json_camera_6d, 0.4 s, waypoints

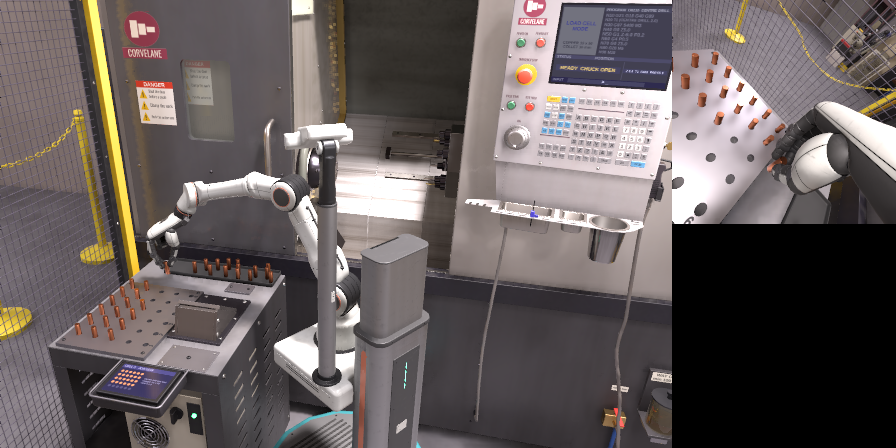R -627 142 1918, 2 91 41, -100 3 -2, 4, tips 21 53 176, 34 79 178, 8 79 178, -14 61 80, -31 59 72. Base. Camera 1863, 1 -92 -40
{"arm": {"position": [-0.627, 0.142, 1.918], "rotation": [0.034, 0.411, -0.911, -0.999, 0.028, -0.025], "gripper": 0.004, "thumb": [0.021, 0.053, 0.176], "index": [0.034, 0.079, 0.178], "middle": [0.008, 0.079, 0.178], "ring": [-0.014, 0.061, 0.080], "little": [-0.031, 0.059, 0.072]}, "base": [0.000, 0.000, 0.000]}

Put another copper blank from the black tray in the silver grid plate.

{"arm": {"position": [-0.657, 0.180, 1.846], "rotation": [0.034, 0.405, -0.914, -0.998, 0.067, -0.007], "gripper": 0.000, "thumb": [0.023, 0.067, 0.171], "index": [0.032, 0.071, 0.175], "middle": [0.008, 0.074, 0.175], "ring": [-0.014, 0.062, 0.079], "little": [-0.030, 0.059, 0.073]}, "base": [0.000, 0.000, 0.000]}
